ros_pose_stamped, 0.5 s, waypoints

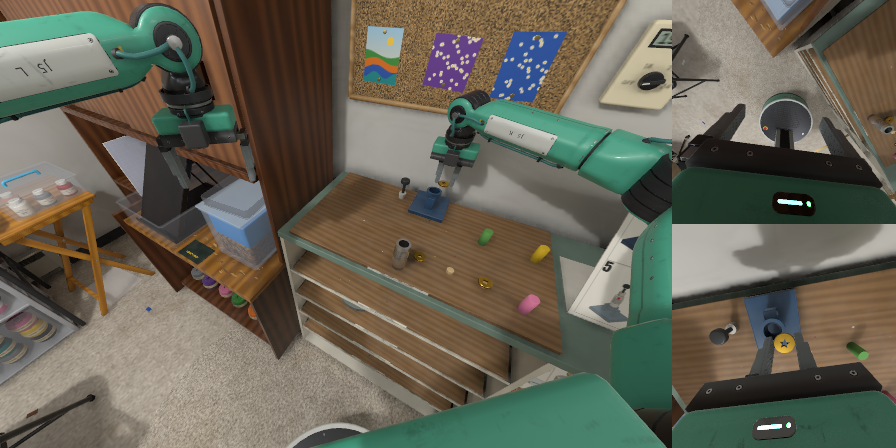R 680 -467 990, 8 -9 -99, -67 -75 1, 31. L 570 121 1139, 0 0 -100, 0 -100 0, 110. Base. Camera 138 -18 1382, 72 -15 -68, -20 -98 0
right_pose: {position: {x: 0.6798, y: -0.4668, z: 0.9899}, orientation: {x: 0.933, y: -0.355, z: 0.051, w: 0.027}}
right_gripper: {position: 0.0307}
left_pose: {position: {x: 0.5702, y: 0.1207, z: 1.1387}, orientation: {x: -1.000, y: 0.000, z: 0.001, w: 0.001}}
left_gripper: {position: 0.1100}
base: {forward: 0.0000, left: 0.0000, turn_left: 0.000}

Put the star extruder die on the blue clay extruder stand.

right_pose: {position: {x: 0.7029, y: -0.4634, z: 0.9719}, orientation: {x: 0.935, y: -0.351, z: 0.055, w: 0.026}}
right_gripper: {position: 0.0238}
left_pose: {position: {x: 0.5705, y: 0.1212, z: 1.1385}, orientation: {x: -1.000, y: -0.001, z: 0.001, w: -0.003}}
base: {forward: 0.0000, left: 0.0001, turn_left: 0.001}
